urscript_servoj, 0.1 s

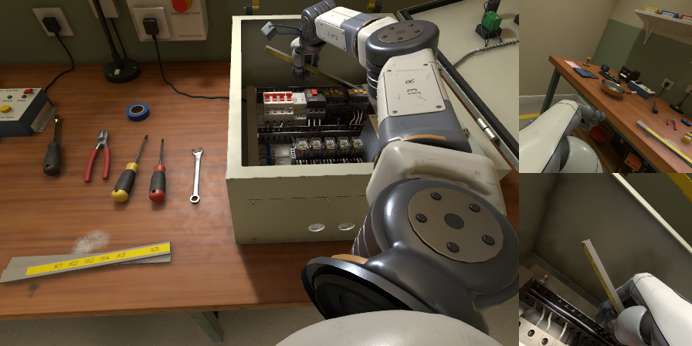R joints 87 66 -107 39 -90 43 -158, 478 -632 835, -2 -1 -100, 72 -70 -1, 0, tips 13 62 116, 21 51 123, 3 50 125, -12 51 122, -28 52 109. L joints -42 21 53 108 117 -65 -13, 275 336 845, 39 -82 -42, -92 -36 -14, 96, tips 15 12 123, 21 -106 124, 4 -106 125, -13 -107 122, -28 -104 102. Torso joints 496. Camera 91 -55 1281, 42 -45 -79, -74 -68 0
servoj([1.5168, 1.1592, -1.8604, 0.6730, -1.5766, 0.7435, -2.7513]) # right
rq_move(255) # right
set_thumb([0.013, 0.062, 0.116]) # right
set_index([0.021, 0.051, 0.123]) # right
set_middle([0.003, 0.050, 0.125]) # right
set_ring([-0.012, 0.051, 0.122]) # right
set_little([-0.028, 0.052, 0.109]) # right
servoj([-0.7377, 0.3658, 0.9271, 1.8824, 2.0457, -1.1380, -0.2317]) # left
rq_move(0) # left
set_thumb([0.015, 0.012, 0.123]) # left
set_index([0.021, -0.106, 0.124]) # left
set_middle([0.004, -0.106, 0.125]) # left
set_ring([-0.013, -0.107, 0.122]) # left
set_little([-0.028, -0.104, 0.102]) # left
set_torso([0.496])

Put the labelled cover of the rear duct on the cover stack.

servoj([1.5024, 1.1754, -1.8563, 0.6785, -1.5659, 0.7302, -2.7646]) # right
set_thumb([0.018, 0.068, 0.112]) # right
set_index([0.020, 0.041, 0.119]) # right
set_middle([0.004, 0.044, 0.122]) # right
set_little([-0.027, 0.052, 0.108]) # right
